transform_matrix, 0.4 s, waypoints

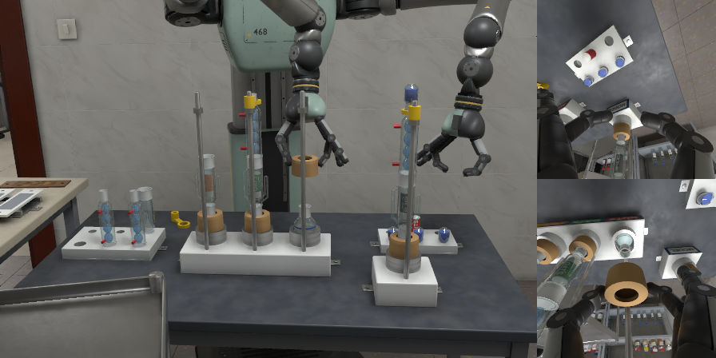R 435 -17 251, 33 -10 -94, 29 96 0, 54, tips 0 -37 145, 23 78 145, 0 34 147, -23 87 142. L 488 320 203, 14 -21 -97, 80 60 -1, 35, tips 0 27 129, 23 -100 131, 0 -25 130, -23 -102 129. Base. Camera 1655 -339 611, -93 18 -31, 20 98 -3
right matrix: -0.899 0.290 0.327 0.435 0.272 0.957 -0.103 -0.017 -0.342 -0.004 -0.940 0.251; gripper: 0.054; thumb: 0.000 -0.037 0.145; index: 0.023 0.078 0.145; middle: 0.000 0.034 0.147; ring: -0.023 0.087 0.142
left matrix: -0.587 0.798 0.137 0.488 0.771 0.603 -0.205 0.320 -0.246 -0.015 -0.969 0.203; gripper: 0.035; thumb: 0.000 0.027 0.129; index: 0.023 -0.100 0.131; middle: 0.000 -0.025 0.130; ring: -0.023 -0.102 0.129
base: 0.000 0.000 0.000

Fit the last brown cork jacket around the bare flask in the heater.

right matrix: -0.896 0.302 0.326 0.434 0.285 0.953 -0.101 -0.017 -0.341 0.003 -0.940 0.168; gripper: 0.038; thumb: 0.000 -0.030 0.144; index: 0.023 0.077 0.145; middle: 0.000 0.023 0.145
left matrix: -0.587 0.798 0.137 0.487 0.771 0.603 -0.205 0.320 -0.246 -0.015 -0.969 0.203; index: 0.023 -0.104 0.128; middle: 0.000 -0.026 0.131
base: 0.000 0.000 0.001
